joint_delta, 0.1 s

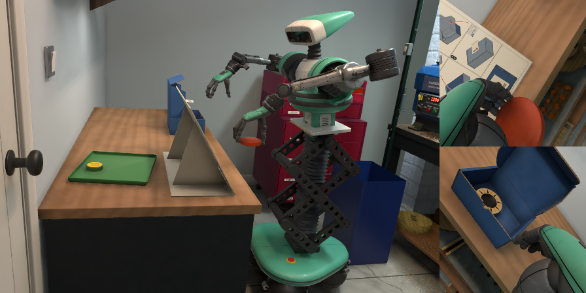R joints 70 94 -56 135 79 -60 24, 420 -282 995, 2 -6 -100, 94 35 0, 96, tips 15 -12 123, 21 105 125, 4 106 126, -13 107 122, -28 103 103. L joints 33 112 -39 129 91 -33 5, 412 349 936, 1 6 -100, -91 40 1, 77, tips 15 -2 125, 20 -95 125, 3 -94 125, -13 -87 122, -28 -89 109. Torso joints 237. Base. Camera 795 1657 1303, -19 -94 -28, -98 18 8

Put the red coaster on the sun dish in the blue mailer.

R500500500500500500500499t500500501i500501500r500500500l499502498 L453389605520391398593485t501448489i500533498m501519498r501506500l500500500 B500500500
